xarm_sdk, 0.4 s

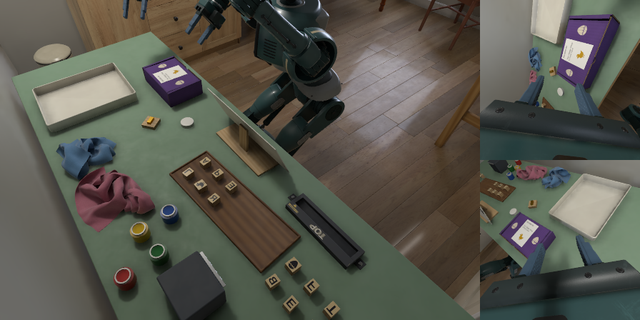R 567 -283 217, 37 66 -65, 87 -49 -1, 60. L 380 -59 205, 75 23 -62, -60 -17 -78, 60. Base. Camera 608 1038 788, -22 -61 -76, -94 35 -1
right.set_servo_cartesian([566.7, -283.1, 217.2, -179.4, -49.2, 60.3])
right.set_gripper_position(466)
left.set_servo_cartesian([379.9, -59.3, 204.7, -128.6, 0.6, -73.6])
left.set_gripper_position(466)
base.move(0.0, 0.0, 0.0)

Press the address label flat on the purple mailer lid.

finish()
